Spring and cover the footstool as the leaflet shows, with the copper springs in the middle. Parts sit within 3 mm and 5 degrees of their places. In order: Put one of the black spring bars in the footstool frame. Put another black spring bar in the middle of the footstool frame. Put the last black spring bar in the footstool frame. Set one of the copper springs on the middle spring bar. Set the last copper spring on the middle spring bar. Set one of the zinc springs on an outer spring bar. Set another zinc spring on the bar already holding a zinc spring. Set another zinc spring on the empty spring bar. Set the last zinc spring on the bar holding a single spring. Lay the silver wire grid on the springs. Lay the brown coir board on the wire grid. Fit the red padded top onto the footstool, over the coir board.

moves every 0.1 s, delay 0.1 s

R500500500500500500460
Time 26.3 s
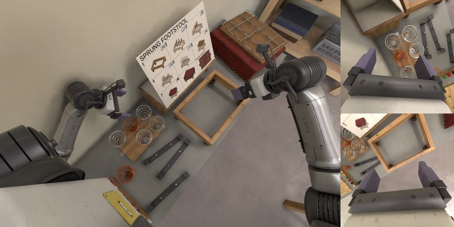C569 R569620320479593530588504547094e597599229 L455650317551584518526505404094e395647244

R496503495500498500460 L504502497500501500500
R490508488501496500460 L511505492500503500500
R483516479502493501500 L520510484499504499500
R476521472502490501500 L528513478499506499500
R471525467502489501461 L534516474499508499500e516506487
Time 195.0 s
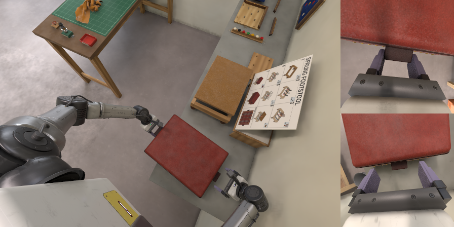C570 R568712242455582535561500579094e529659173 L483733309545582466439500421056e409637305

hold
R500510500500500500488
R499521501
R498529502
R498532502
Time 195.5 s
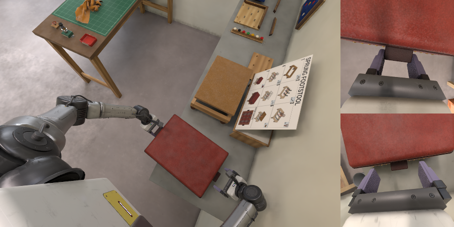C570 R568718243455582535561500579094e530659175 L483733309545582465439500421056e409637305

R498531501
R498527502
R498521502
R499514501
R500507500
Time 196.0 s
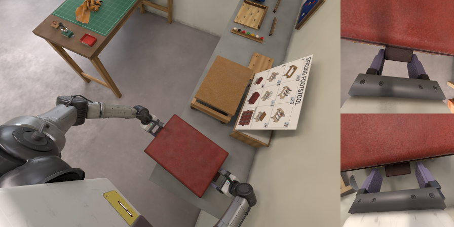C569 R567732244455582535561500579082e533658179 L483733309545582465439500421056e409637305

hold
hold
R500499500500500500460
R500500500500500500460
R500500500500500500460
hold
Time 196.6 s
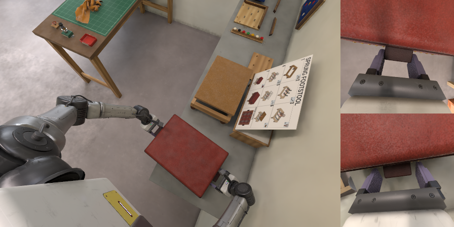C569 R567733244455582535561500579080e533658179 L483733309545582465439500421056e409637305

R500500500500500500460
R500500500500500500460
R500500500500500500460
R500500500500500500460
R500500500500500500490
R500500500500500500490
R500500500500500500490
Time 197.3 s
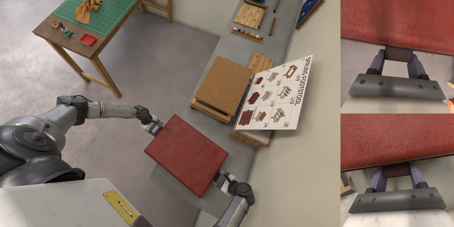C569 R567733244455582536561499579056e533658179 L483733309545582465439500421056e409637305

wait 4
R499489500 L500488500
R498477499 L499476500
R494467497 L496466499500500499500
R490462494500500500500 L492460496
R483462487500501500500 L487461492499501499500
R477466483500502500500 L482465489499502499500
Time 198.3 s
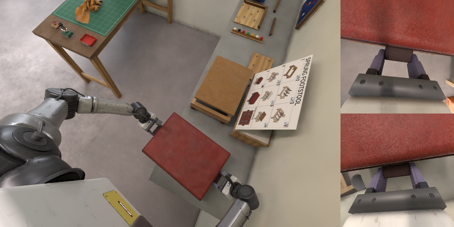C569 R564718241455582536562499578056e523658171 L481718307545583466438501422056e397626311

R473473479500502500500 L478471486499502499500
R471476478500502500500 L477475485499502499500
R469478476500502501500 L476477485499503500500
R469478476500502501500 L475478484499502500500
R469479477500502500500 L475479484499502499500
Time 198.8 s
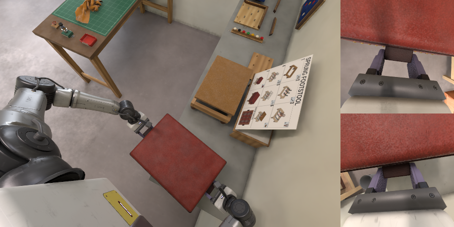C569 R548704229457582538566499575056e505654158 L469704300543583463434501425056e385613313

R469479477500502500500 L475478485499502499500
R468478476500502501500 L476478485499503500500
R469478476500502501500 L476478485499503500500
R469479477500502500500 L475478484500502500500
R468479477500502500500 L475478484500502500500
